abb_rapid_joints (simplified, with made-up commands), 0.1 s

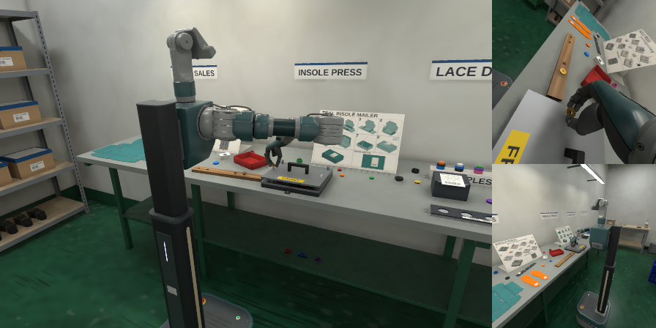R joints 80 68 -93 112 108 -52 -47, 445 -165 81, 0 0 -100, 16 99 0, 14, tips 15 31 124, 24 61 125, 6 61 125, -10 42 56, -22 42 51. Torso joints 713. Base. Camera -795 -733 603, 81 47 -35, 49 -87 -4
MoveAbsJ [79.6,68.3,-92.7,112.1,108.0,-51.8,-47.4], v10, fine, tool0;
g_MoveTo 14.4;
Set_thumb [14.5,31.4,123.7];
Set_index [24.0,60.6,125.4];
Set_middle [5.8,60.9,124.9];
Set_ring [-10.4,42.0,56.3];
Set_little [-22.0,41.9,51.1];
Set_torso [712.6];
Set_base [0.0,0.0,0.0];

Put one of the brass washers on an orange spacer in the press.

MoveAbsJ [79.3,67.8,-92.8,111.7,107.7,-51.4,-47.4], v30, fine, tool0;
g_MoveTo 0.2;
Set_thumb [16.5,46.9,118.7];
Set_index [21.9,50.7,121.8];
Set_middle [5.7,53.4,121.9];
Set_ring [-10.6,42.2,56.2];
Set_little [-21.3,41.0,51.7];
Set_base [0.1,0.0,0.0];
